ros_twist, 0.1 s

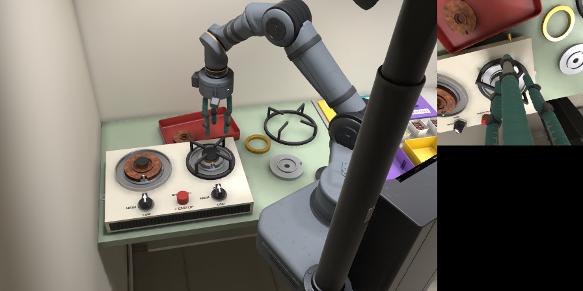R 568 12 146, 0 0 -100, 13 -99 0, 52. Base. Camera -287 565 987, 62 -41 -67, -54 -84 1

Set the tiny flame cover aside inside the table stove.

twist: {linear: {x: 0.029, y: 0.228, z: -0.004}, angular: {x: -0.02, y: 0.00, z: 0.00}}
gripper: {position: 0.052}
cmd_vel: {linear: {x: 0.000, y: 0.000}, angular: {z: 0.00}}
